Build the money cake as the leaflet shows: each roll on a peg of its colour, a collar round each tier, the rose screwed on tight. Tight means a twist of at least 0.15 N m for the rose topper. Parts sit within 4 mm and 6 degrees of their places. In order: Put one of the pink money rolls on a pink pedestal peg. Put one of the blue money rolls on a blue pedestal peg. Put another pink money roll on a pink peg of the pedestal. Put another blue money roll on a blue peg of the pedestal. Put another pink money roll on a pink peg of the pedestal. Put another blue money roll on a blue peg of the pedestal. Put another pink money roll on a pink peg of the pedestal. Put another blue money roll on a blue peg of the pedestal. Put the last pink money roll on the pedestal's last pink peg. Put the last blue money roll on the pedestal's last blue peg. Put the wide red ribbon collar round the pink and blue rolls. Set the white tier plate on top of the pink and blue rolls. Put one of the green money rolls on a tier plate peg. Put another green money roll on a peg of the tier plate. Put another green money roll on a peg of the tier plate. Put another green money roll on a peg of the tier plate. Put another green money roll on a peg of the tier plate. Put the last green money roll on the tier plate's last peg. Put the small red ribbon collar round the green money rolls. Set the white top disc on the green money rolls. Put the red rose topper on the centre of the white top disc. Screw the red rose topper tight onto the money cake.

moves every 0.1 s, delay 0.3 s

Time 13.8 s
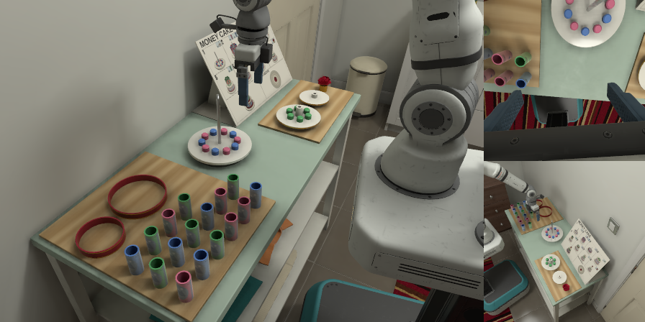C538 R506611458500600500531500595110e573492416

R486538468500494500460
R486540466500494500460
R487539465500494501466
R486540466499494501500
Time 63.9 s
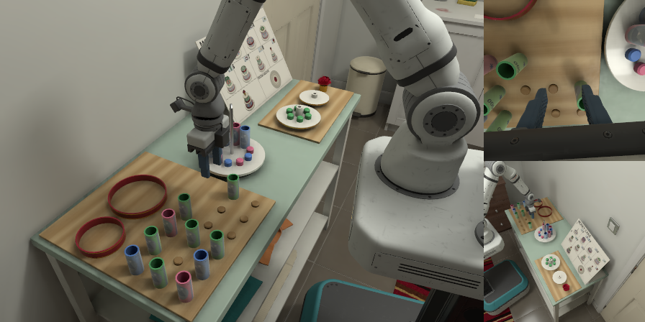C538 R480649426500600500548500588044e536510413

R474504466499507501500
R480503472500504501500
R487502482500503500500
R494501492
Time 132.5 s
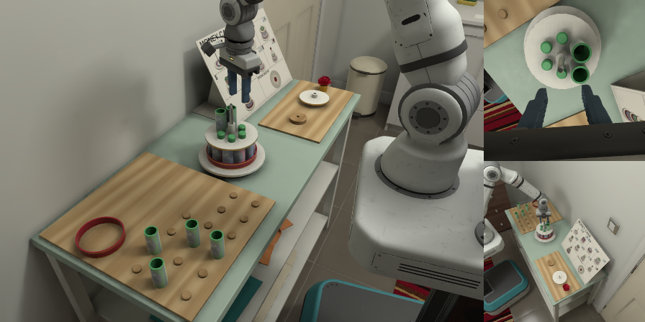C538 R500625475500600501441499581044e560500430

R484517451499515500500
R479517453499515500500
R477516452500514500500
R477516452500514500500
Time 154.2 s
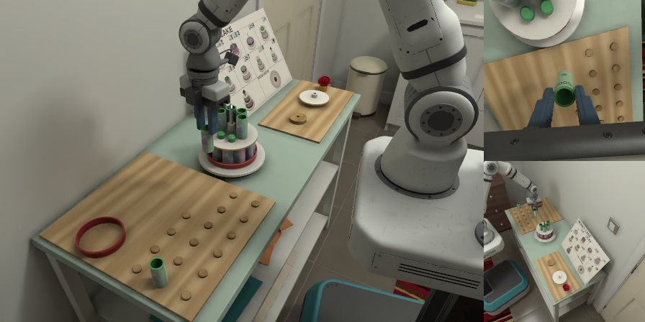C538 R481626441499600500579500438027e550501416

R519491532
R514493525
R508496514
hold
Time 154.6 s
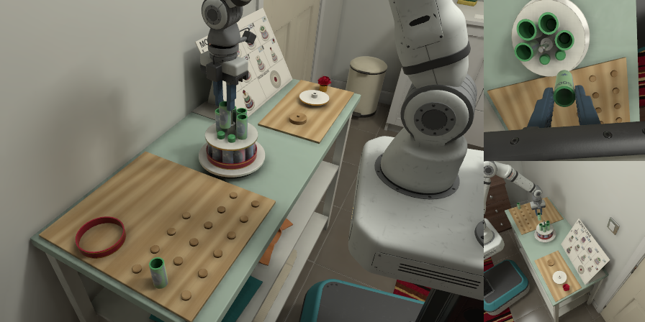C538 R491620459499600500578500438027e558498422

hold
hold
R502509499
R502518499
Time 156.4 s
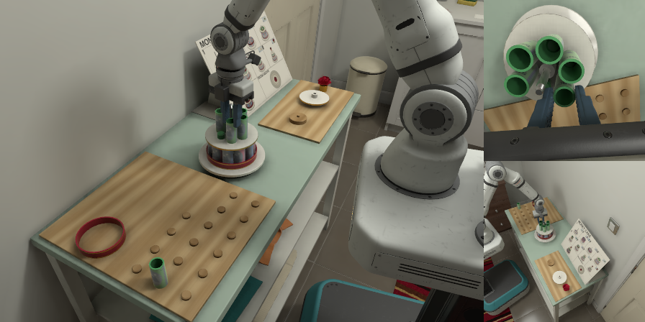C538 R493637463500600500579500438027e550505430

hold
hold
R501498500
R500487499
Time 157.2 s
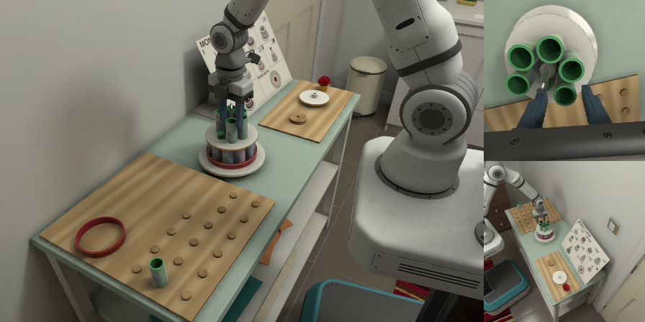C538 R493635463500600500579500438044e551504429

R473510456500483500500
R474510456499482500500
R473510455499482501500
R473510455500482501500
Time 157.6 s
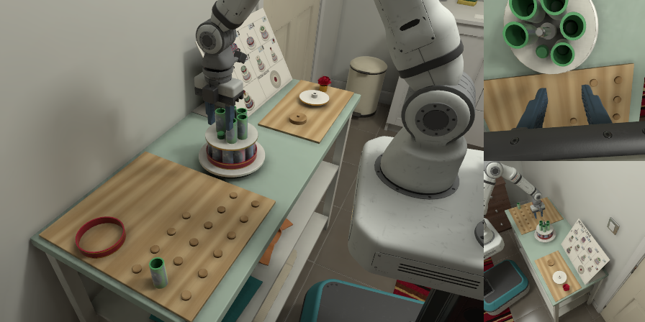C538 R485633451500600501587500452044e549503422

R474510455500483501500
R477511453499483500500
R480511452499482500500
R484510451500482501500
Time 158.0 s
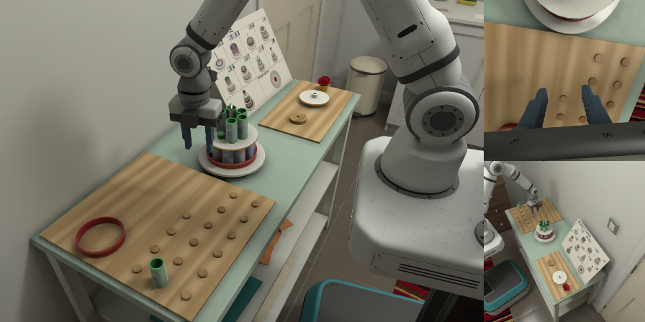C538 R473637431500600501597500477044e540507414

R489510449500483501500
R492510448500483500500
R495510448500482500500
R496510448499482500500
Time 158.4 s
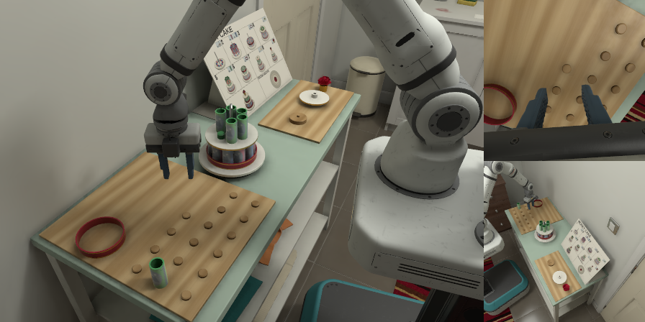C538 R464642410500600500600500503044e532512404

R496510448499483500500
R496510451500484500500
R496509456500486501500
R498507464499490501500
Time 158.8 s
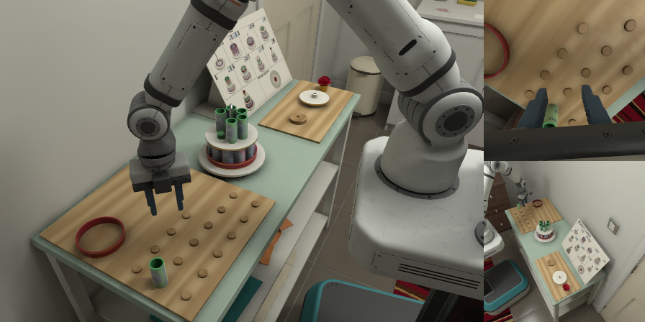C538 R461646388500600500595500530044e528516393

R499506472499495500500
R499503484500498500500
hold
hold
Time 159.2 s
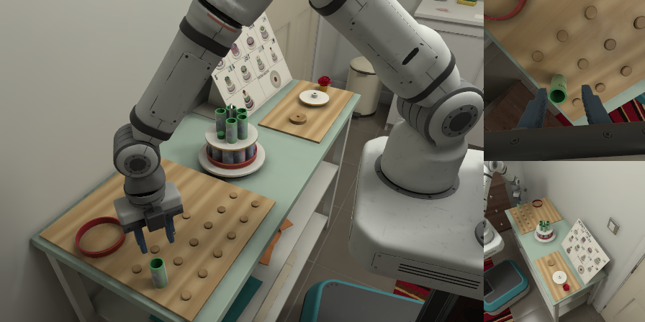C538 R459650369500600500587500549044e526520382

R502500500
R502502499
R502509499
R502516500
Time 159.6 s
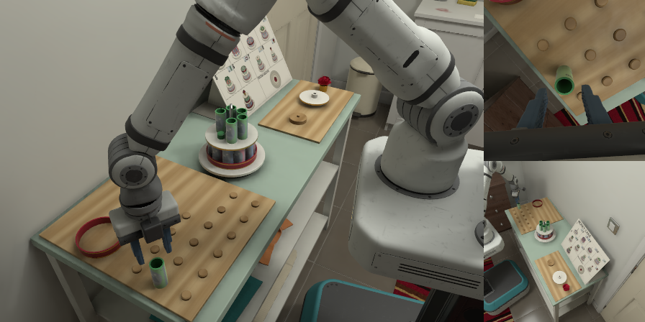C538 R458650365500600500586500550044e525521380

R501517500
R501514499
R501508499
hold
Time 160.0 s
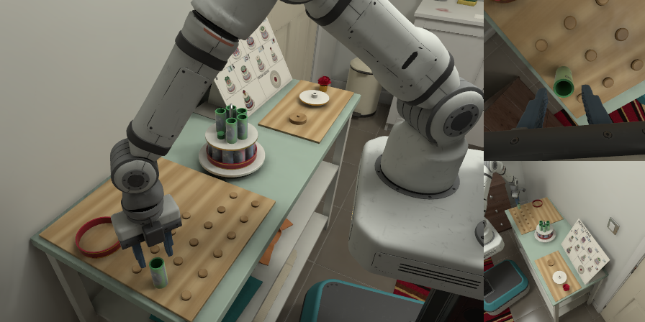C538 R458654365500600500586500550044e523523380

hold
R502500500
R502501500500500500480
hold
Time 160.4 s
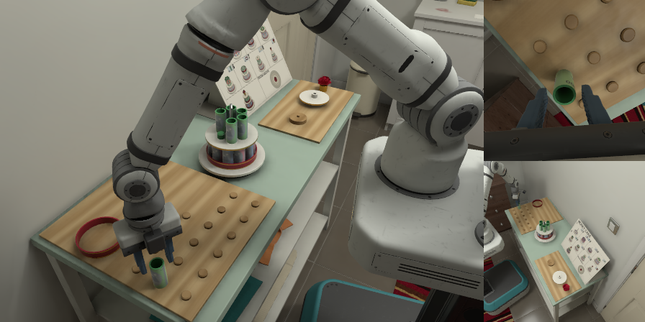C538 R458658365500600500586500550044e522526379

hold
R501500499
hold
hold
R501498500
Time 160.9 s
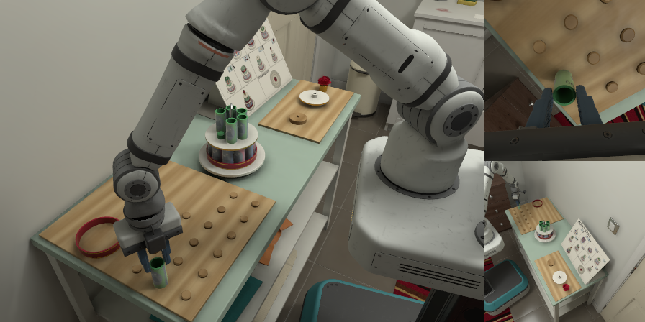C538 R458658365500600500586500550029e522526379

R501487500
R502474501
R502463507
R502460516
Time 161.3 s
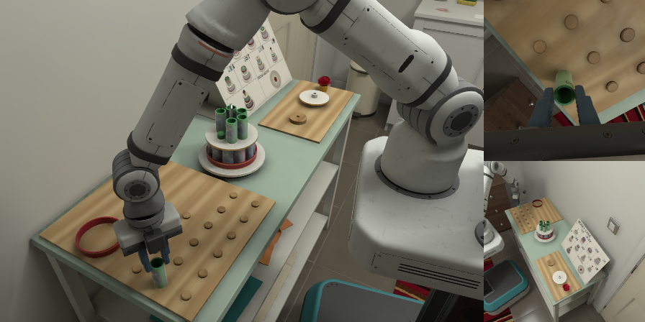C538 R458658365500600500586500550027e522525379

R502467530501500499500
R502477542
R502485549501500499500
R503489551
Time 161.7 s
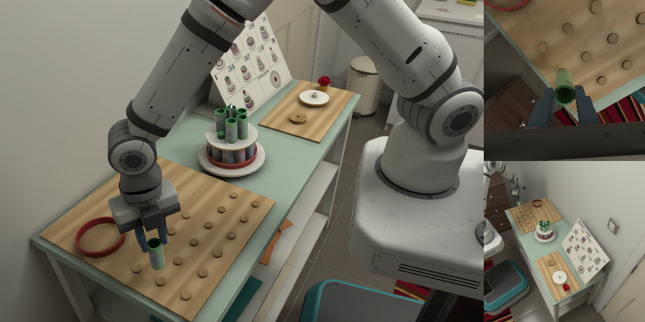C538 R458643368500600500586500550027e529517383

R503489551501500499500
R502489551
R503489551501500499500
R506489550
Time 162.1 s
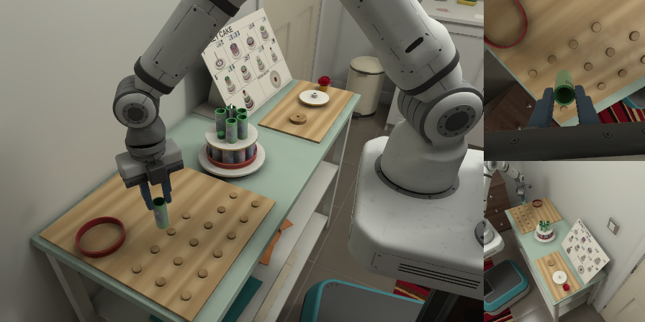C538 R459635389501600501586499550027e533512393

R510489549501499499500
R514489549501499499500
R519489548501500499500
R522490546501500499500
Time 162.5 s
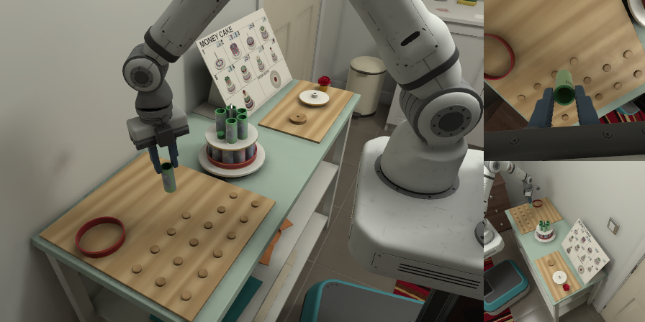C538 R460631411502600501586497550027e536509404

R524489545501500499500
R525489545501500499500
R525489546501500499500
R525490545501500499500
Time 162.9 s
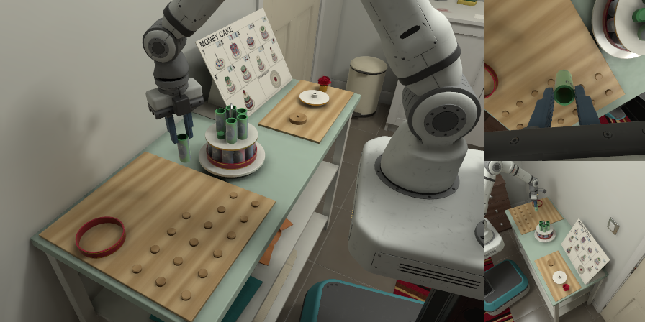C538 R467626432504600502586496551027e541506413

R523490542501500499500
R521491538501500499500
R518493531501500499500
R514494523
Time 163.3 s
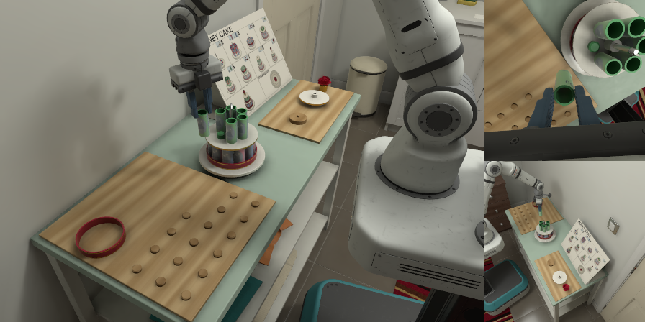C538 R477621452505600503586494551027e548503420

R508496512
R503499504
hold
hold
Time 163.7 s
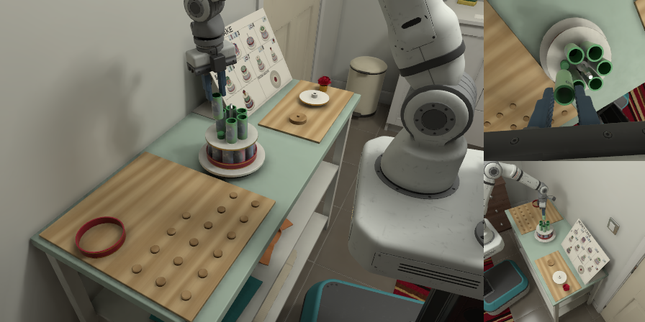C538 R484618466506600504586493551027e553502425

R502508499
R502518499
R501525500
R501528500
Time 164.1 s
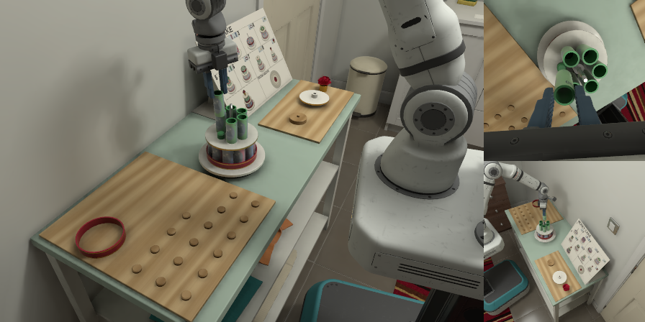C538 R485618467506600504586492551027e553502425

R502526499
R502523499
R502519500
R501514500
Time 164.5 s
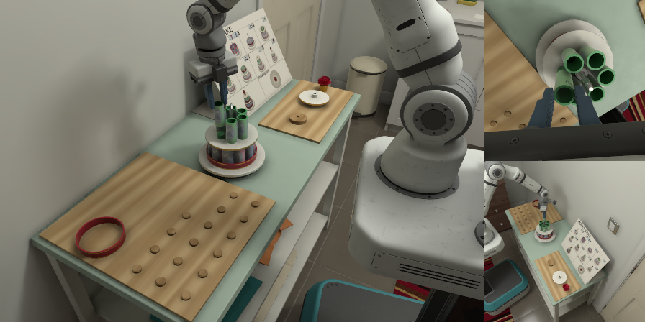C538 R484627467507600504586492551027e548505428

R501508500
hold
hold
R502501499
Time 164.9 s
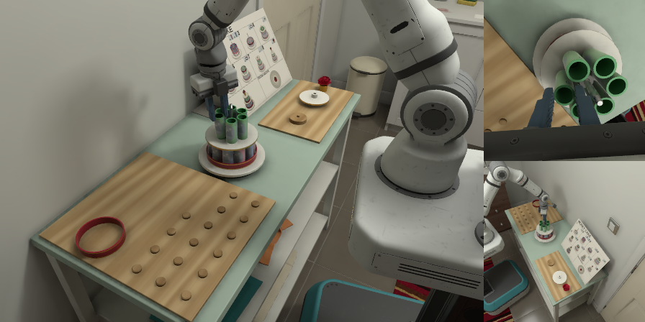C538 R485635467507600504586492551027e544508430

R502501499500500500507
hold
hold
hold
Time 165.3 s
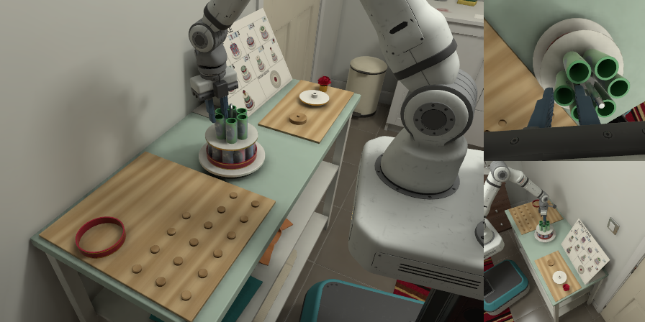C538 R485636467506600504586492551027e544509430

R501497500
R499486498
R496478493
R485489480500497501500
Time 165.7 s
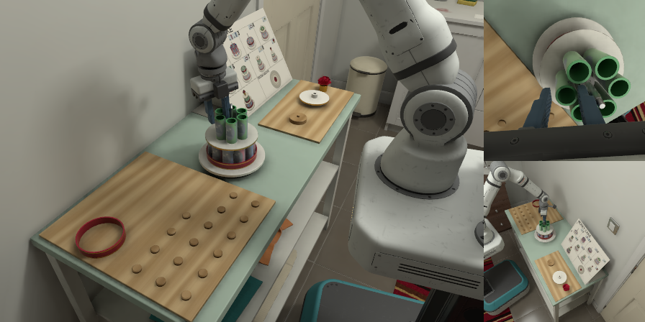C538 R485636467507600504586492551034e544509430

R474506468499494501500
R467516461499492500500
R466517459500492501500
R467517458500492502500
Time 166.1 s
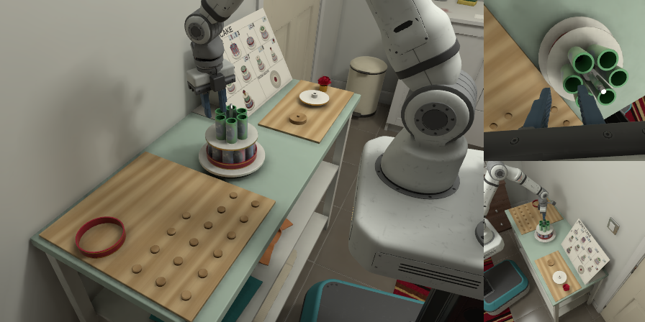C538 R481630463506600504585493553034e545507427

R467517459499492502500
R467518459499493501500
R467517459499493501500
R466517459499492501500
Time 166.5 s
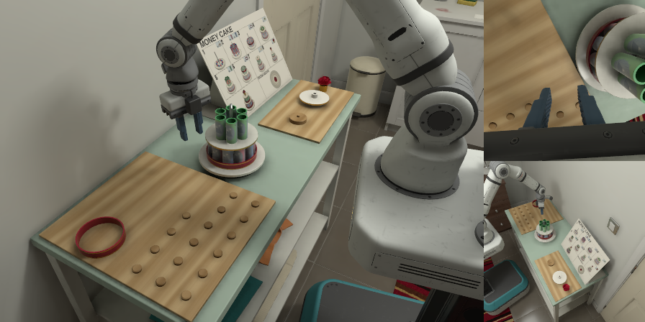C538 R467637446504600504578494562034e535512420

R466517459499492502500
R467518459499493502500
R467517459498493501500
R467517460498492501500
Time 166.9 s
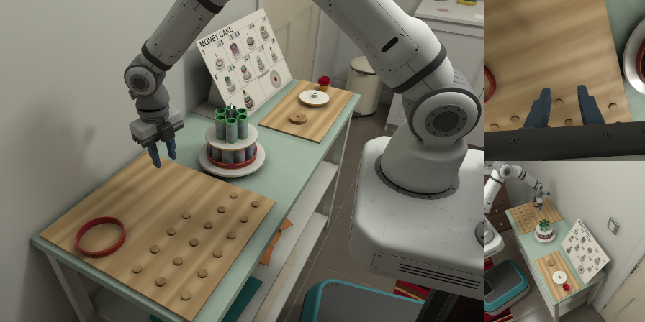C538 R451645428503600504570495571034e524521413

R467517460499492501500
R467517459499492501500
R468517459499493502500
R470517461499493502500
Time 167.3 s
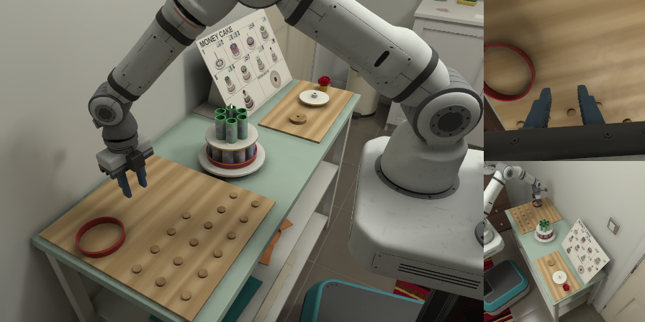C538 R436652410502600502562497579034e514533404

R473515465499493501500
R478512471
R487511479500498500500
R496507488
